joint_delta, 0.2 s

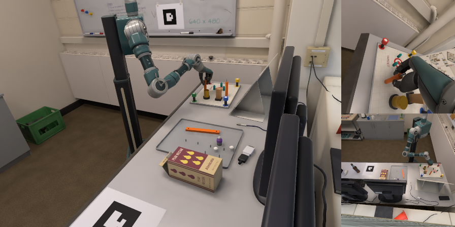R joints 14 33 -32 116 30 -69 11, 469 -74 831, 1 1 -100, 85 52 2, 9, tips 16 34 124, 23 59 125, 6 57 125, -10 43 56, -22 41 51. Torso joints 725. Base. Camera 174 -1490 1420, 2 87 -49, 99 -8 -10

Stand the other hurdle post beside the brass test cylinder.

R500499499498499500500491t500502500i501498499m501500500r500500500l500500500 B500500500
